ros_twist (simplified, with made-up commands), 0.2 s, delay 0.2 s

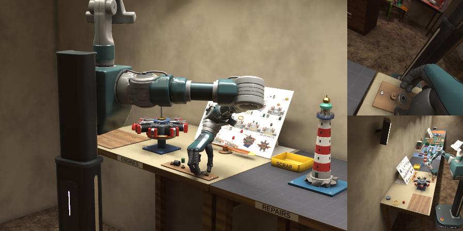R 253 -290 822, -10 -17 -98, -92 38 3, 37, tips 15 21 124, 24 73 125, 6 72 126, -10 40 66, -21 39 60. Base. Camera -1358 -1100 1433, 84 49 -22, 50 -86 0

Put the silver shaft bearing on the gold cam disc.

twist: {linear: {x: -0.002, y: 0.001, z: 0.000}, angular: {x: 0.00, y: 0.00, z: 0.00}}
gripper: {position: 0.029}
thumb: {thumb_x: -0.001, thumb_y: 0.026, thumb_z: 0.000}
index: {index_x: 0.000, index_y: -0.020, index_z: 0.000}
middle: {middle_x: 0.001, middle_y: -0.037, middle_z: -0.005}
ring: {ring_x: 0.000, ring_y: 0.000, ring_z: 0.000}
little: {little_x: 0.000, little_y: 0.000, little_z: 0.000}
cmd_vel: {linear: {x: 0.000, y: 0.000}, angular: {z: 0.00}}
